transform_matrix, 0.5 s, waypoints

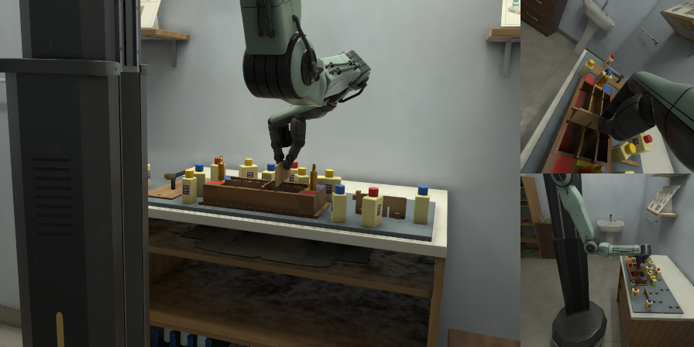R 176 493 124, -8 10 -99, -85 52 12, 0, tips 20 45 149, 22 61 150, 8 54 76, -13 52 67. Base. Camera 113 -706 327, 1 98 -19, 100 0 3
matrix: -0.528 -0.846 -0.082 0.176 -0.849 0.520 0.099 0.493 -0.041 0.122 -0.992 0.124; gripper: 0.000; thumb: 0.020 0.045 0.149; index: 0.022 0.061 0.150; middle: 0.008 0.054 0.076; ring: -0.013 0.052 0.067
base: 0.000 0.000 0.000

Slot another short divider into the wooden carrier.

matrix: -0.534 -0.842 -0.079 0.175 -0.844 0.524 0.117 0.490 -0.057 0.129 -0.990 0.108; thumb: 0.023 0.059 0.144; index: 0.024 0.051 0.147
base: 0.000 0.000 -0.001
